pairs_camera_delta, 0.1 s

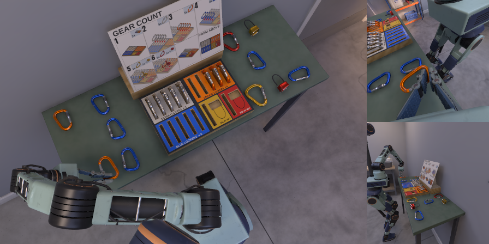R -283 208 1062, 71 12 69, 19 92 -35, 8. Base. Camera 1143, 0 -32 -95

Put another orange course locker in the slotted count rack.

position x=+24 y=-42 z=-32 rotation rx=-7.5 ry=+1.4 rz=-9.9 grip=-8 | base forward=+0 left=+0 turn_left=+0.0
